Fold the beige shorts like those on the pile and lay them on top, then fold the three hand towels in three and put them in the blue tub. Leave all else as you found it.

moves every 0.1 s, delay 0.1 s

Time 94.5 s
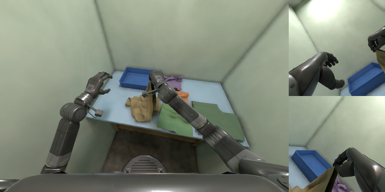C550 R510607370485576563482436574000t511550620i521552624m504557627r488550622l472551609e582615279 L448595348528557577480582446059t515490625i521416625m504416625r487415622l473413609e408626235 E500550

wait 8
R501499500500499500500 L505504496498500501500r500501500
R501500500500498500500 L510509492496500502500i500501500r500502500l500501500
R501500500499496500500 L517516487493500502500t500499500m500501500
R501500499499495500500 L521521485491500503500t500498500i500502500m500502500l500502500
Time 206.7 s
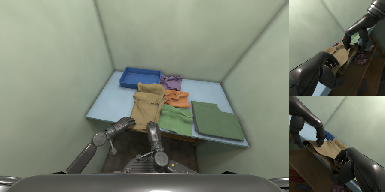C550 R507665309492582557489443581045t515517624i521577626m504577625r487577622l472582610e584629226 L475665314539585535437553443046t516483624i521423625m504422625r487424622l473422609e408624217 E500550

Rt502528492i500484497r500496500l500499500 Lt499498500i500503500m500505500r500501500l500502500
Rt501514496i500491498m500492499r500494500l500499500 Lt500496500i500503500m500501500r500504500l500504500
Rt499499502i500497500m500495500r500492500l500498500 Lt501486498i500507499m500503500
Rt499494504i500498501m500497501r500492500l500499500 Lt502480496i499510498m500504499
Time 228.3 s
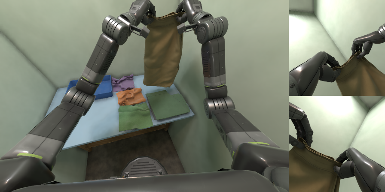C549 R535528400474547585487412545001t514543622i518559626m503560627r487552622l473553609e576588307 L503528390546547575475588460000t517456622i522439626m504442625r488447621l473445609e431578304 E495549

hold
hold
hold
hold
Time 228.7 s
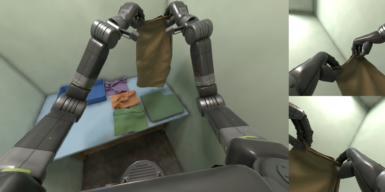C548 R525528401470547583484412544001t514543622i518559626m503560627r487552622l473553609e572588311 L494528390542547578478588459000t517456622i522439626m504442625r488447621l473445609e427578300 E492548

hold
hold
hold
hold
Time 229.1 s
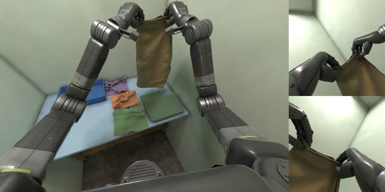C548 R525528401470547583484412544001t514543622i518559626m503560627r487552622l473553609e571588311 L494528390542547578478588459000t517456622i522439626m504442625r488447621l473445609e427578300 E492548

hold
hold
hold
hold
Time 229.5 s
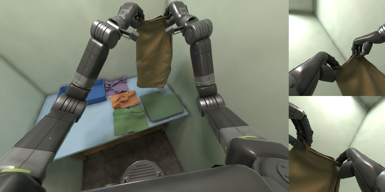C548 R525528401470547583484412544001t514543622i518559626m503560627r487552622l473553609e571588311 L494528390542547578478588459000t517456622i522439626m504442625r488447621l473445609e427578300 E492548

hold
hold
hold
hold
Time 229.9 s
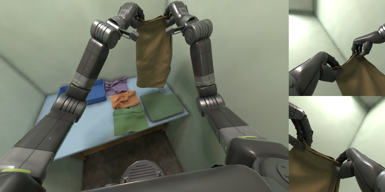C548 R525528401470547583484412544001t514543622i518559626m503560627r487552622l473553609e571588311 L494528390542547578478588459000t517456622i522439626m504442625r488447621l473445609e427578300 E492548

hold
hold
hold
hold
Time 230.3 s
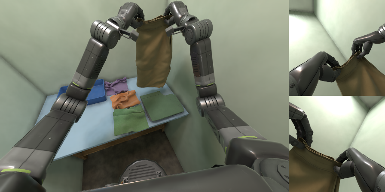C548 R525528401470547583484412544001t514543622i518559626m503560627r487552622l473553609e571588311 L494528390542547578478588459000t517456622i522439626m504442625r488447621l473445609e427578300 E492548

hold
hold
hold
Re492502501
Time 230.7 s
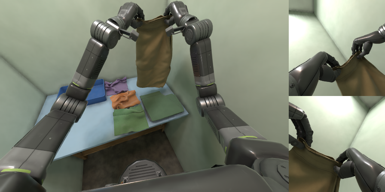C548 R525528401470547583484412544001t514543622i518559626m503560627r487552622l473553609e571588311 L494528390542547578478588459000t517456622i522439626m504442625r488447621l473445609e427578300 E492548

Re480507501
Re471509501
Re468508501
R499499498e472506500
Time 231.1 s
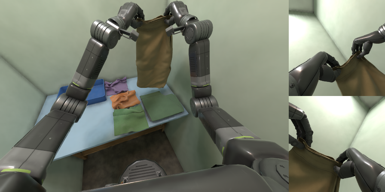C548 R525528401469547583484412544001t514543622i518559626m503560627r487552622l473553609e565591311 L494528390542547578478588459000t517456622i522439626m504442625r488447621l473445609e427579300 E492548

Re483503500
hold
hold
hold
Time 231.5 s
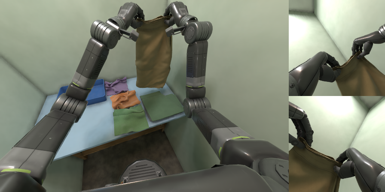C548 R525528401470547583484412544001t514543622i518559626m503560627r487552622l473553609e558592311 L494528390542547578478588459000t517456622i522439626m504442625r488447621l473445609e427579300 E492548

hold
hold
hold
R500502495 L499502495
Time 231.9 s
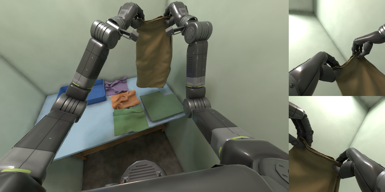C548 R525528401470547583484412544001t514543622i518559626m503560627r487552622l473553609e558592311 L494528390542547578478588459000t517456622i522439626m504442625r488447621l473445609e427579300 E492548

R502506492499501499500e510506496 L501507491499499500500
R503512487e518509493 L503513487e495509496
R504516484498501499500e517513490 L505517484498500501500e490508495
R505520483498501499500 L504519483498500502500e490510494
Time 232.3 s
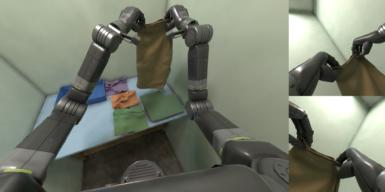C549 R526532398471548583484412545001t514543622i518559626m503560627r487552622l473553609e561595310 L495532387541548578478588458000t517456622i522439626m504442625r488447621l473445609e427581299 E492548

R504520483497502499500 L504520483497500501500
R504520483497502499500 L504520483497500501500
R504519483497501499500 L505520483497500501500e494511493
R505520482497501499500 L505520482498500502500e488507493
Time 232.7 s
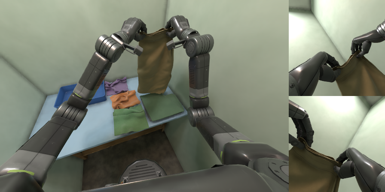C548 R528540392473551582484414549001t514543622i518559626m503560627r487552622l473553609e564601305 L497540381541551576476586454000t517456622i522439626m504442625r488447621l473445609e424586296 E492548

R505520482497501499500 L505519482498500502500
R505520482497501499500 L505520482497500502500
R505519483497501499500 L505519483497500501500
R505520483497501499500 L505520483497500501500
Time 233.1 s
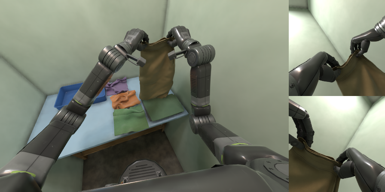C548 R531549386475555580484416552002t514543622i518559626m503560627r487552622l473553609e567608299 L499549375539555574475584452000t517456622i522439626m504442625r488447621l473445609e422590294 E492548

R505519483497501499500 L505519483497500502500
R505520483497501499500 L505520482497500502500
R505519483497501499500 L504518482497500502500
R504518484497501499500 L504518484
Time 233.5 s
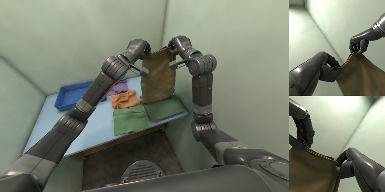C548 R533557380477558578484419556002t514543622i518559626m503560627r487552622l473553609e569614293 L502557369538558572473581448000t517456622i522439626m504442625r488447621l473445609e422596291 E492548

R504515486497501499500r500499500 L503515486498500501500
R503511489498501499500 L502511489498500501500
R502507492 L501507492
L500503495
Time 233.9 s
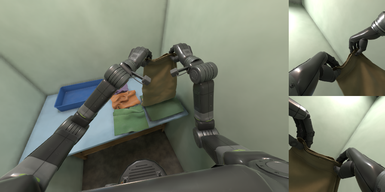C548 R535563375478561576483421558002t514543622i518559626m503560627r487552622l473553609e571618287 L503563364537561570472579446000t517456622i522439626m504442625r488447621l473445609e423601288 E492548

R500500498
hold
hold
hold
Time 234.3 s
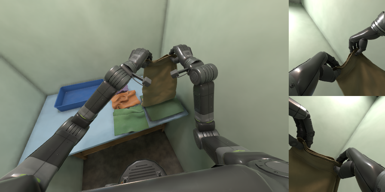C548 R535564375478561576483421559002t514543622i518559626m503560627r487552622l473553609e571618286 L504564363537561570472579446000t517456622i522439626m504442625r488447621l473445609e423602287 E492548

L499498498
hold
hold
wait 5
R501502494499501499500 L500502494499501500500
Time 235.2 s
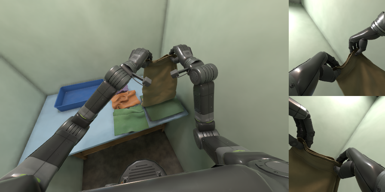C548 R535564375478561576483421559002t514543622i518559626m503560627r487552622l473553609e571618286 L504564363537561570472579446000t517456622i522439626m504442625r488447621l473445609e423602287 E492548

R503506489 L502506489499501501500
R505511483498502499500 L505511482499501501500
R507515479 L507514478499501501500
R508517478498502499500 L507516477498502501500e498510491
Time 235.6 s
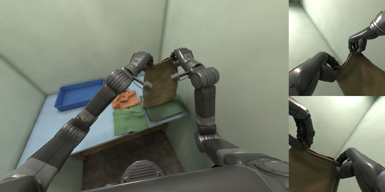C548 R536567370480563575484422560002t514543622i518558626m503560627r487552622l473553609e572620283 L505568359537562569470578445000t517456622i522439626m504442625r488447621l473445609e423603286 E492548

R507518479497502499500 L506518479497502502500
R506518482496502499500 L505519482497501502500
R505520484496501499500 L505520485497501502500
R505521487496501499500 L504519487497501502500
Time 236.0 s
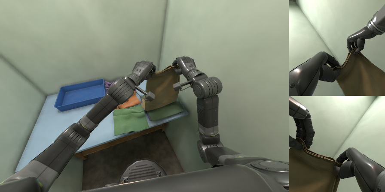C548 R539575363482566573484425564002t514543622i518558626m503560627r487552622l473553609e574625274 L508575352537566566468576443000t517456622i522439626m504442625r488447621l473445609e423608282 E492548

R504521490496502499500 L503520490496501502500
R502521494496502498500 L502521494496501502500
R501522497496501498500 L500522497496500502500
R500523500496501499500 L499523499496500503500
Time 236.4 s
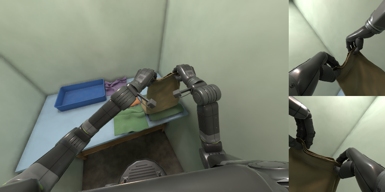C548 R541584360485570570484428568002t514542622i518558626m503560627r487552622l473553609e575628267 L510584349536570562465572440000t517456622i522439626m504442625r488447621l473445609e423611279 E492548

R500524500495501499500 L499523500496500503500
R500525500494501499500 L499524500496500503500
R500525500494501498500 L499525500495500503500
R500523500495501498500 L500523500495500503500e497501497
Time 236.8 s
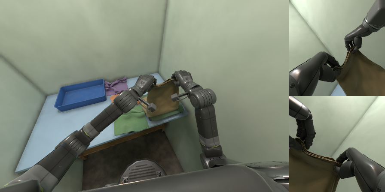C548 R541594360486575565484433573002t514542622i518558626m503560627r487552622l473553609e575629261 L510594349534574558462567436000t517456622i522439626m504442625r488447621l473445609e423614276 E492548

R500521500495500499500 L499520500496500502500e497500498
R500516500496500499500 L499515500497500502500
R500512500 L498512500497500501500
hold
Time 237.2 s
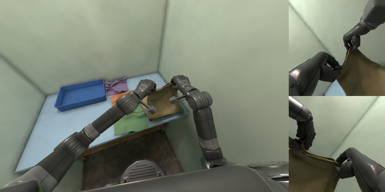C548 R542602360488578561484438577002t514542622i518558626m503559627r487552622l473553609e576630258 L510602349531578554460562433000t517456622i522439626m504442625r488447621l473445609e422614275 E492548

R499502500
L499499499
hold
hold
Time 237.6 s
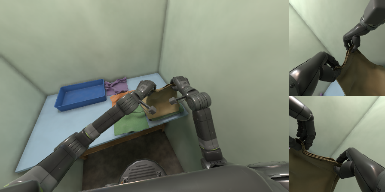C548 R542603360488579560484438577002t514542622i518558626m504559627r487552622l473553609e575630257 L510603349531579553460562432000t517456622i522439626m504442625r488447621l473445609e422615274 E492548

L498499499
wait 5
R499503501498500500500 L498503501499500501500
R498508503497500499500 L497508503
R497514507497500499500 L496514506498499502500
R497518509496500499500 L495518508497499502500
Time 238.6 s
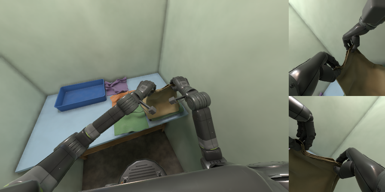C548 R541604360488580559483440578002t514542622i518558626m504559627r487552622l473553609e575630258 L510604349531579552460561432000t517456622i522439626m504442625r488447621l473445609e422615274 E492548

R496520510495500499500 L496520510496500502500
R496520510495500499500 L495520511496500502500
R495520511495500499500 L494520511497500502500
R495519511495499499500 L494519511497500502500
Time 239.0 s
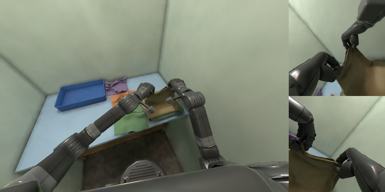C548 R540612364489583554483445582002t514542623i518558626m504559627r487552622l473553609e574630259 L509612353528583549458556429000t517456622i522439626m504442625r488447621l473445609e422615274 E492548

R495518512495499499500 L494519511497499502500
R495518512495500499500 L494518512497499502500
R495519512495500499500 L494519512497500502500
R495518512496499498500 L494518512497500502500
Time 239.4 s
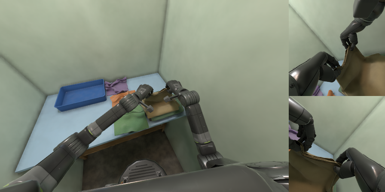C548 R538620368489587548481451585002t514542623i518558626m504559626r487552622l473553609e573630262 L507620357526585545457552426000t517456622i522439626m504442625r488447621l473445609e422614274 E492548

R494518513496499498500 L493517513497500502500
R494517514495499498500 L494516514497500502500
R494516515495500499500 L493517515497500502500
R494516516495499499500 L493517515497500502500
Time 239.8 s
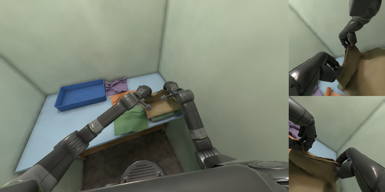C548 R536628373490590542479457588002t514542623i518558626m504559626r487552622l473553609e571629266 L505628362524588542456548424000t517456622i522439626m504442625r488447621l473445609e422613276 E492548

R493516516496499499500 L492516516497500502500
R493516516495499499500 L492515516497499502500
R492516515495499499500 L492515516497499502500
R492515515495499498500 L492515515497500502500
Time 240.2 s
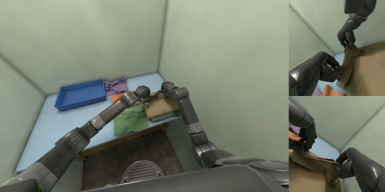C548 R534635379491593536478463590002t514542623i518558626m504559626r487552622l473553609e569627272 L503635368521590538455543422000t517456622i522439626m504442625r488447621l473445609e423611279 E492548

R493516515495499498500 L492516515497500502500e502489511
R494516515495499498500 L492516515497500502500
R494517515495499499500 L492516515497500502500
R493517515495498499500 L492516515497500502500
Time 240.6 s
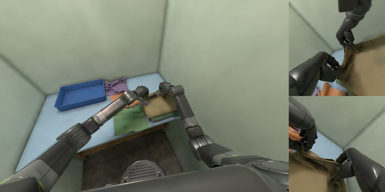C548 R532642385493595529476470592002t514542623i518558626m504559626r487552622l473553609e566625278 L500642374519592534454539420000t517456622i522440626m504442625r488447621l473445609e424607283 E492548

R493517515495498498500 L493517515497499502500
R494516514495498498500e500487521 L493516514497499502500
R495516512495499498500e501487520 L493515513497500502500
R497514511495499499500 L494513512497500501500
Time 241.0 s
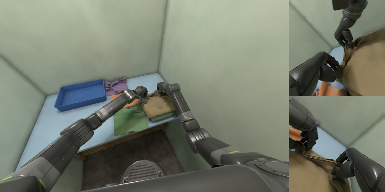C548 R529649391494597522473477594002t514542623i518558626m504559626r487552622l473553609e564621285 L498649380517594530453534419000t517456622i522440626m504442625r488447621l473445609e428604286 E492548

R497511508496499499500 L495510509498500501500
R498508505497499499500 L495507506
R499505502 L496504503
hold
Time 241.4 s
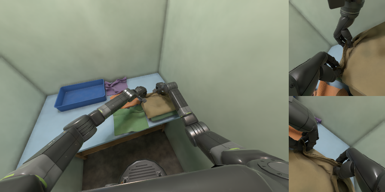C548 R528653395495599516471483594002t514542623i518558626m504559626r487552622l473553609e563617290 L497653384516595527452531418000t517456622i522440626m504442625r488447621l473445609e431601289 E492548

L497501499
hold
hold
R500499499 L497498500499499501500
R500496500 L497496501
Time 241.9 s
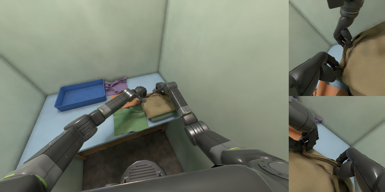C548 R528654395495599516471483594002t514542623i518558626m504559626r487552622l473553609e562617291 L497654384516595527452531418000t517456622i522440626m504442625r488447621l473445609e431601289 E492548

R500493502 L498493502
R500492503 L498492503
R500492504 L498492504
R500494505 L498493505
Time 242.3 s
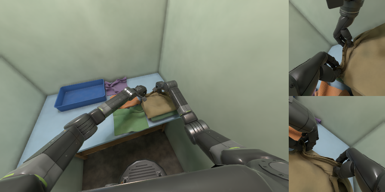C548 R528651396495599516471483594002t514542623i518558626m504559626r487552622l473553609e562616292 L497651385515595526452530418000t517456622i522440626m504442625r488447621l473445609e432600290 E492548

R500497506 L498496506
R500499506 L498498507
R500500507 L498500508
R501500507501500500500 L498500508
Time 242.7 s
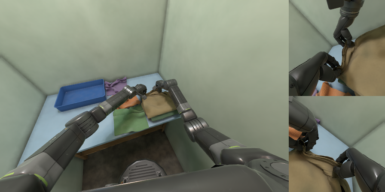C548 R528651399495599516471484594002t514542623i518558626m504559626r487552622l473553609e561614294 L497651388515595526452530418000t517456622i522440626m504442625r488447621l473445609e433598292 E492548

R501500505 L498500506
R500500503e502495505 L499501504
Re503496504
R500499500
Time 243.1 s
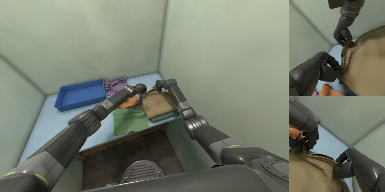C548 R528652401495599516471483594002t514542623i518558626m504559626r487552622l473553609e561612296 L497651390515595526452530417000t517456622i522440626m504442625r488447621l473445609e436597293 E492548

hold
hold
R502494493501502500500 L500494493
R504488487503504500500 L503488486501501499500
R507481478505506501500 L506481478502502499500
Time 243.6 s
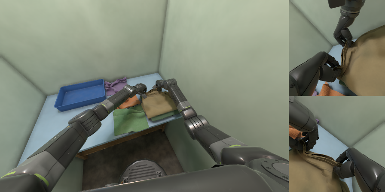C548 R528651400495598517472483594002t514542623i518558626m504559626r487552622l473553609e562612295 L497651390515595526452530417000t517456622i522440626m504442625r488447621l473445609e436597293 E492548

R509476473506508501500 L508476473503502498500
R510472471507507501500 L509472471503502498500
R510471472508506502500 L509472471503502498500
R510470472508503502500 L509470473504501497500
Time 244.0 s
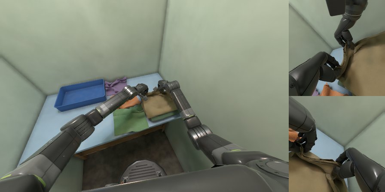C548 R531643392495597525481475595002t514542623i518558626m504559626r487552622l473553609e566620286 L500643381517594530451534420000t517456622i522440626m504442625r488447621l473445609e428602288 E492548

R510470472508502501500 L509470473505501497500
R510468472508501501500 L509469472505501496500e488508490
R510468471508500501500 L509469472506500496500e490508490
R510466474508500501500 L508468474506500496500
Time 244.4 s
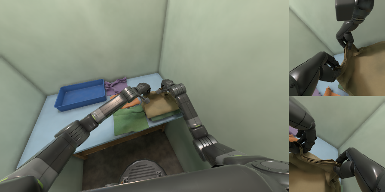C548 R535631381494593536485464592002t514542623i518558626m504559626r487552622l473553609e572624276 L504631370522591535452541423000t517456622i522440626m504442625r488447621l473445609e422605284 E492548

R508465476508500501500 L507466477507500496500
R506464483509500502500 L505465483507500495500
R504464489509500502500 L503465489507500495500
R502462493509500501500t505529485 L501464493507500496500
